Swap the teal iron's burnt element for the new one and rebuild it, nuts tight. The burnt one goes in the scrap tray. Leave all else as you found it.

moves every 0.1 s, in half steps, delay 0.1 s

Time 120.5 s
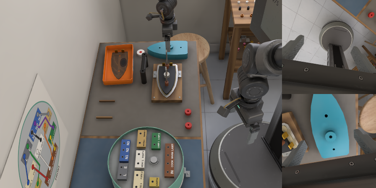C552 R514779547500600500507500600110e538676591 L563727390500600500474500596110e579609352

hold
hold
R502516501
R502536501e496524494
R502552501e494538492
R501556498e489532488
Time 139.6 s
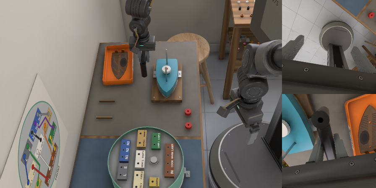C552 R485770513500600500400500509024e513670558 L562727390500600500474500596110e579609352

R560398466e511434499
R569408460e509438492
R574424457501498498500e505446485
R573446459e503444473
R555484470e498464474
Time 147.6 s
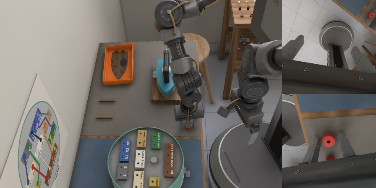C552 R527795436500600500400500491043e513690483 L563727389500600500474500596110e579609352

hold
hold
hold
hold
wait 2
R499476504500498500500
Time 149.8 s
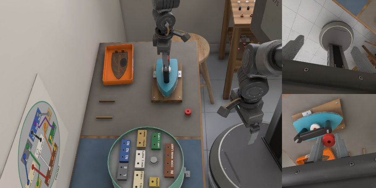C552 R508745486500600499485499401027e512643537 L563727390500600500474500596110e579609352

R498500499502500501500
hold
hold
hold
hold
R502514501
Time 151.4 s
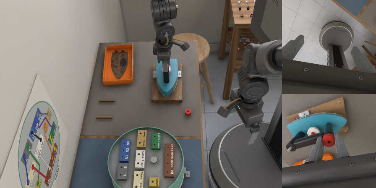C552 R508758486500600500485500401027e509652536 L563727390500600500474500596110e579609352

R500502500500598500500
R500502500500620500500e496528518
R500502500500622500500
R500502500498624499500
R500502500500624500500
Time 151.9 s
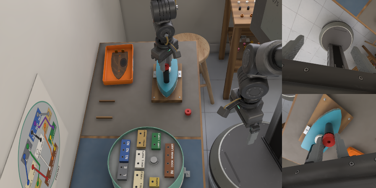C552 R508758486500600500421500439027e508657538 L563727390500600500474500596110e579609352

R500502500500624500500e499510504
R500502500500622500500
R500502500500624500500
R498502499500622500500
R498502499500622500500e499510504
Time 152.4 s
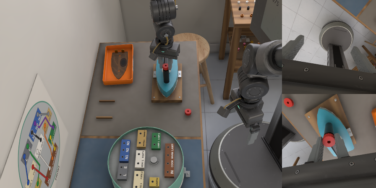C552 R508758487500600500410500544027e508660540 L563727389500600500474500596110e579609352

R498502499500620500500
R498502499500622500500
R498502499500622500500e500500500
R498502499500622500500
R498502499500622500500e500502500
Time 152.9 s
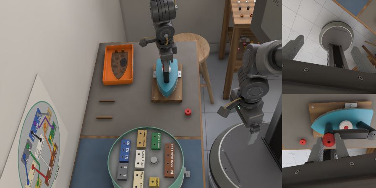C552 R508759486500600500499500600027e508662540 L563727390500600500474500596110e579609352

R497502501500624500500
R497502501500622500500
R497502501500620500500e500510506
R499502502500622500500
R499500502500624500500
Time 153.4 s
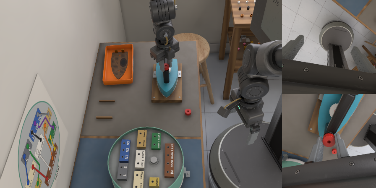C552 R508759486500600500588500547027e508664541 L563727389500600500474500596110e579609352

R499500502500622500500e500506500
R499498502500622500500
R499496502500620500500e501494498
R499494502500622500500
R499494502500614500500
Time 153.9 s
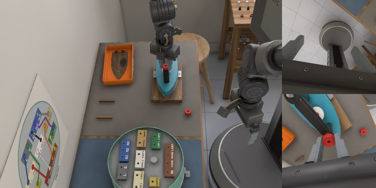C552 R508759486500600500581500442027e508665542 L563727389500600500474500596110e579609352

R500494500500572500500
R500494500500528500500
hold
hold
R500496500500498500510
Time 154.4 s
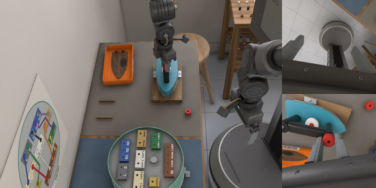C552 R508759486500600500539500408027e507667542 L562727390500600500474500596110e579609352

R500500500500488500500
R500500500500446500500e501490498
R500500500500404500500
R500500500500382500500
R502500501500378500500e500488494
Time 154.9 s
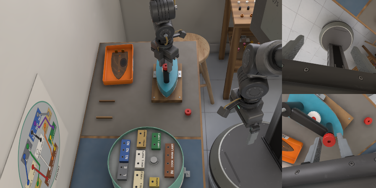C552 R508759486500600500576500436037e508665542 L563727390500600500474500596110e579609352

R502500501500378500500
R500500500500376500500
R500500500500378500500
R500498500499378502500e502486494
R500500500499376502500
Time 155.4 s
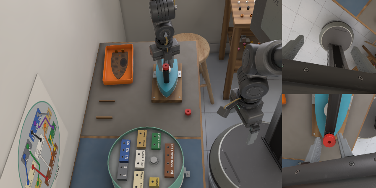C552 R508759486500600500592500540037e508663541 L563727390500600500474500596110e579609352

R500500500500378500500
R500498500500378500500e501490492
R500500500500378500500
R500500500500378500500
R502500501500378500500e501486496
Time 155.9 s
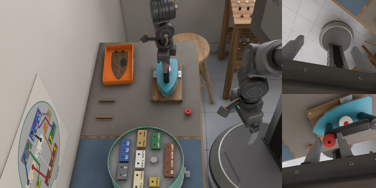C552 R508759486500600500505500600037e508660540 L563727390500600500474500596110e579609352

R500500500500380500500
R500500500499378502500
R500500500500376500500e501488492
R500498500500376500500
R500498500500378500500
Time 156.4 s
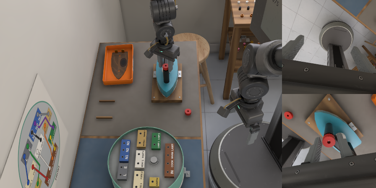C552 R508759486500600500413500549037e508657538 L563727390500600500474500596110e579609352

R500500500500378500500
R500500500500378500500e502484494
R500500500500378500500
R500500500500378500500e499506502
R500500500500378500500
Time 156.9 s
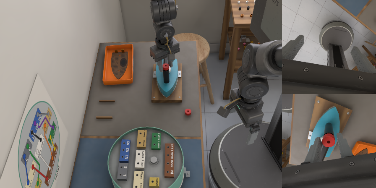C552 R508759486500600500417500444037e508654537 L563727390500600500474500596110e579609352

R500500500500376500500
R500500500500384500478
R500500500500426500500
R500498500500476500500
R500498500500544500500
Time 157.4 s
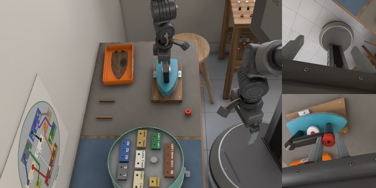C552 R508759486500600500491500400027e508655537 L563727390500600500474500596110e579609352

R500498500500596500500
R500500500500620500500e499506508
R500500500500622500500
R500500500500624500500
R500498500500624500500
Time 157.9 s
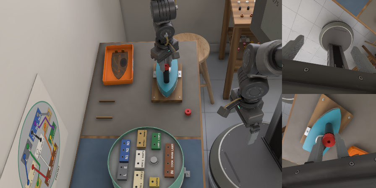C552 R508759487500600500417500444027e508657538 L563727389500600500474500596110e579609352

R500498500500622500500e499506502
R500498500500622500500
R500500500500624500500
R498500499500626500500
R498498499500626500500e500504506
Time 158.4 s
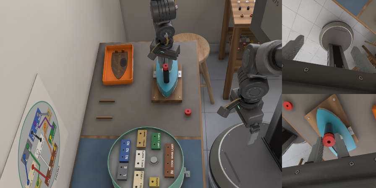C552 R508759487500600500414500550027e508660540 L563727389500600500474500596110e579609352

R498498499500624500500
R498498499500624500500
R498498499500624500500
R498498499500622500500e499506502
R497498501500624500500
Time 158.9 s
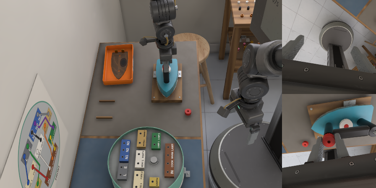C552 R508759486500600500508500600027e508663541 L563727390500600500474500596110e579609352

R497500501500626500500
R497500501500622500500e500506506
R497498501500624500500
R497498501500624500500
R499498502500626500500e501504504
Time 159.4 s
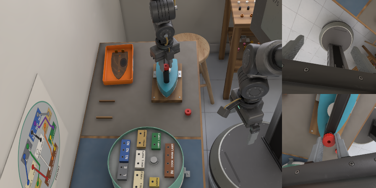C552 R508759486500600500594500535027e507665542 L563727389500600500474500596110e579609352

R499498502500624500500e501484496
R499498502500624500500
R499500502500622500500e501498498
R499498502500622500500
R499498502500616500500
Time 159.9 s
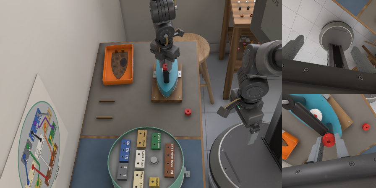C552 R508759486500600500572500431027e508665542 L563727389500600500474500596110e579609352

R499498502500574500500
R500498500500528500500
hold
hold
R500498500500498500510
R500498500500488500500
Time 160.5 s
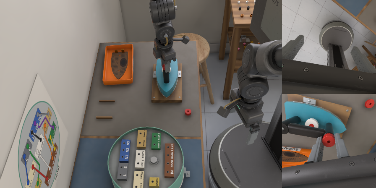C552 R508759486500600500536500407027e508666542 L563727390500600500474500596110e579609352

R500498500500448500500e500490500
R502500501500404500500
R502500501500382500500
R502500501500378500500e501488498
R500500500500378500500
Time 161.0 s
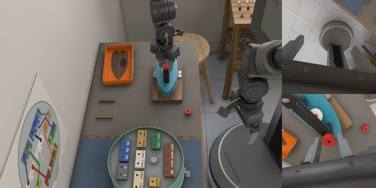C552 R508759486500600500587500451037e508665542 L563727390500600500474500596110e579609352

R500500500500378500500
R500500500500378500500e501488492
R500500500500376500500
R500500500500376500500
R500498500499378502500
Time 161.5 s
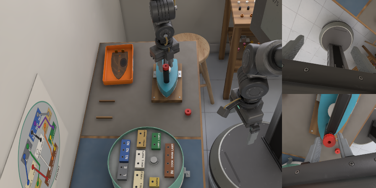C552 R508759486500600500582500557037e508662540 L563727390500600500474500596110e579609352

R500498500499378502500e501486496
R500500500500376500500
R500500500500376500500
R500500500500378500500e501484496
R500500500500378500500
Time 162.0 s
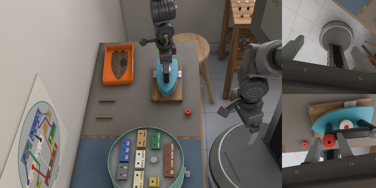C552 R508759486500600500484500599037e508660539 L563727389500600500474500596110e579609352

R502500501500378500500
R502500501499378502500
R500498500499376502500e501486496
R500498500500378500500
R500500500500378500500
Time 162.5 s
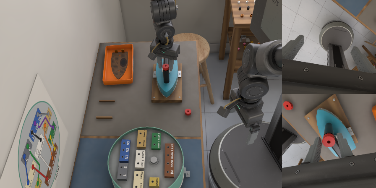C552 R508759486500600500404500529037e508656538 L563727390500600500474500596110e579609352

R500502500500378500500e501488490
R500500500500378500500e500502500
R500498500500378500500
R499500502500378500500
R500500500500376500500
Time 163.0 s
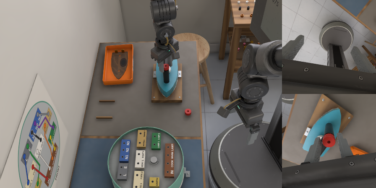C552 R508759486500600500431500427037e508655537 L563727389500600500474500596110e579609352

R500500500500384500478
R500498500500426500500
R500498500500476500500
R500500500500542500500
R500500500500594500500e499506502
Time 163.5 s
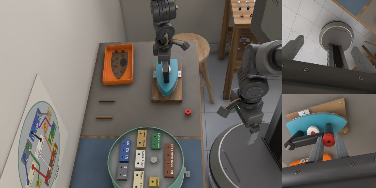C552 R508759486500600500487500401026e508654537 L563727389500600500474500596110e579609352

R500500500500620500500
R500500500500626500500
R500500500500624500500
R500500500500622500500e499508504
R500500500500622500500
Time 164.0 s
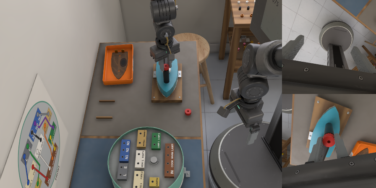C552 R508759487500600500406500465025e508657538 L563727390500600500474500596110e579609352

R500500500500622500500
R500500500500624500500e499508502
R498500499500624500500
R498500499500624500500
R498500499500626500500
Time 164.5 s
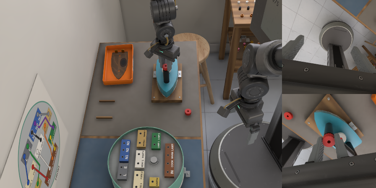C552 R508759487500600500427500569025e508660539 L563727390500600500474500596110e579609352

R498500499500624500500e499508502
R498500499500624500500
R498500499500624500500
R497500501500622500500e500508506
R497500501500622500500
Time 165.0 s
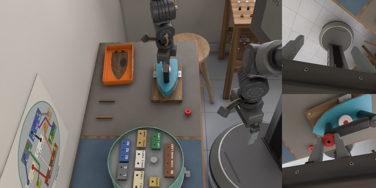C552 R508759486500600500530500595025e508663541 L563727389500600500474500596110e579609352

R497500501500624500500
R497500501500626500500e500508506
R497500501500624500500
R499500502500622500500
R499500502500622500500e500500500
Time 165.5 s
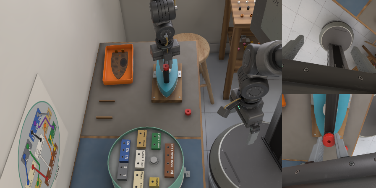C552 R508759486500600500599500514025e508665542 L563727389500600500474500596110e579609352

R499500502500624500500e500484494
R499500502500624500500
R499500502500626500500e501500504
R499500502500616500500
R499500502500574500500
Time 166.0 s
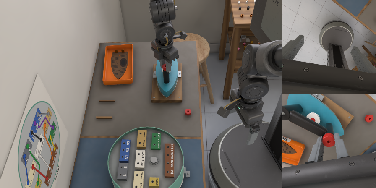C552 R508759486500600500555500417025e507665541 L563727389500600500474500596110e579609352

hold
hold
hold
R500500500500498500512
R500500500500488500500
R500500500500448500500
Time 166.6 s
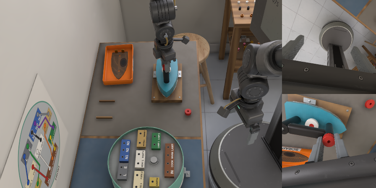C552 R508759486500600500536500407031e507666542 L563727389500600500474500596110e579609352

R502500501500404500500e500488500
R502500501500382500500
R501498498500378500500
R500500500500376500500e501488498
R500500500500376500500
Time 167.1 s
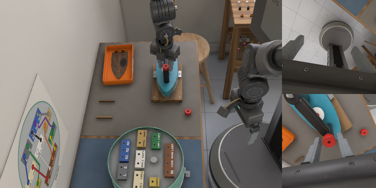C552 R508759486500600500592500461037e508664541 L563727390500600500474500596110e579609352

R500500500500378500500
R500498500500378500500e501488492
R500498500500376500500
R500500500500376500500
R500500500500376500500e501488498
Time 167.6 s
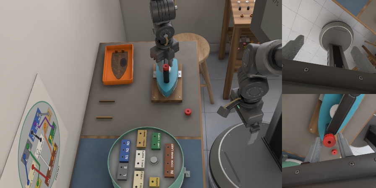C552 R508759487500600500575500566037e508661540 L563727390500600500474500596110e579609352

R500500500500376500500
R502500501500376500500
R500500500500378500500e501486492
R500500500500378500500
R501498498500378500500
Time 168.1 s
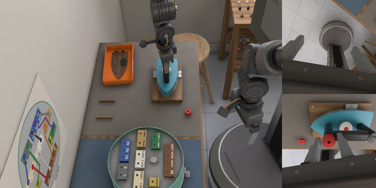C552 R508759487500600500473500596037e508658538 L563727390500600500474500596110e579609352

R502500501500376500500
R500500500498378499500e503484499
R500500500498378499500
R500498500500378500500
R500500500500376500500e499508504
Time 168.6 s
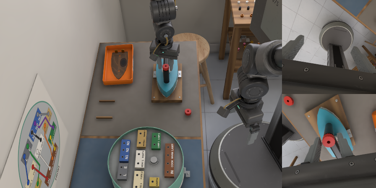C552 R508759486500600500402500519037e508655537 L563727390500600500474500596110e579609352

R500500500500378500500
R499500502500378500500
R500500500499378502500
R501500498500378500500
R500500500500386500478
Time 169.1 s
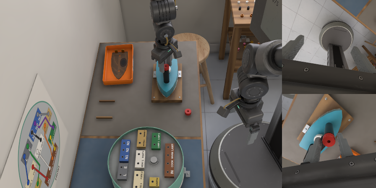C552 R508759487500600500441500419037e508655537 L563727390500600500474500596110e579609352

R500500500500424500500
R499500502500478500500e501492496
R500498500500544500500
R500498500500594500500
R500498500500620500500
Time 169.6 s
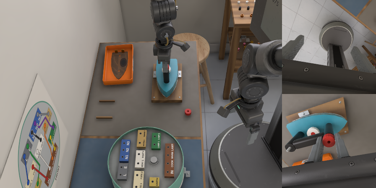C552 R508759486500600500479500402027e508654536 L563727389500600500474500596110e579609352

R500498500500622500500e499506508
R500498500500624500500
R500498500500624500500
R500498500500624500500
R500498500500624500500e499508502
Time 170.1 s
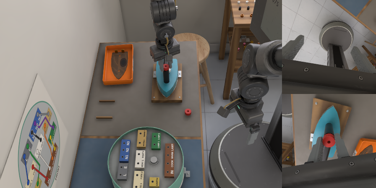C552 R508759486500600500403500474027e508657538 L563727389500600500474500596110e579609352

R500498500500622500500
R500498500500622500500
R500498500500626500500e499508508
R500498500500624500500
R498498499500626500500
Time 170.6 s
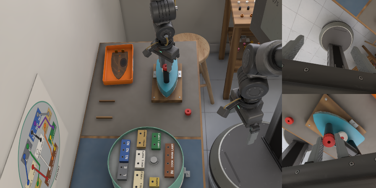C552 R508759486500600500435500576027e508660539 L563727390500600500474500596110e579609352

R498498499500622500500e499508508
R498498499500624500500
R498498499500624500500e500506506
R498498499500624500500
R500498500500622500500e500506506
